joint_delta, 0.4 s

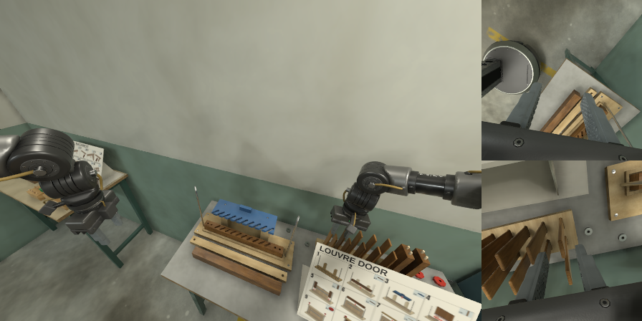R joints 94 60 -115 103 -68 -2 -21, 461 -441 237, 0 1 -100, 45 89 1, 36. L joints 118 49 -119 118 -75 12 -119, 460 351 384, 0 0 -100, 100 -9 0, 52. Torso joints 941. Base. Camera 138 -9 835, 82 -9 -56, -11 -99 0

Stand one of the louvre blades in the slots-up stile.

R479496498487518491496492 L500500500499500500500500 B500500500
